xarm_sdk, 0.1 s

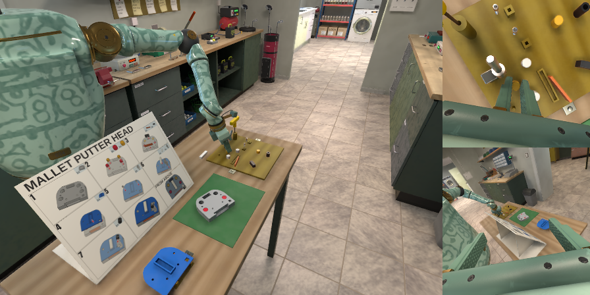R 347 -283 432, 23 94 -26, 95 -28 -14, 110. L 276 578 25, 12 32 -94, 93 -36 0, 15. Base. Camera 939 -11 622, -64 53 -56, 65 76 -1
right.set_servo_cartesian([347.1, -283.2, 431.9, -152.0, -72.6, 46.9])
right.set_gripper_position(850)
left.set_servo_cartesian([276.2, 577.7, 24.7, -179.7, -19.9, 68.8])
left.set_gripper_position(118)
base.move(0.0, 0.0, 0.0)

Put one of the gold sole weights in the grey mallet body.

right.set_servo_cartesian([347.1, -283.1, 432.0, -152.0, -72.6, 47.0])
left.set_servo_cartesian([276.4, 577.8, 30.4, -179.7, -19.9, 68.8])
left.set_gripper_position(93)
